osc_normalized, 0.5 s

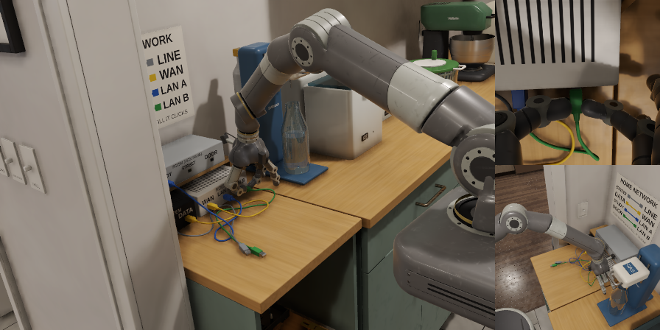R 800 -124 26, 21 -5 -98, -1 -100 5, 10, tips 0 -19 157, 30 95 177, 0 14 161, -30 94 176. Base. Camera -203 773 662, 68 -62 -38, -70 -71 -10

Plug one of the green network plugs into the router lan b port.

[0.031, 0.001, 0.004, 0.000, 0.000, 0.000, 1.00, 0.000, 0.057, -0.037, 0.000, 0.001, -0.007, 0.000, -0.089, -0.065, 0.000, 0.007, 0.000, 0.000, 0.000, 0.000]
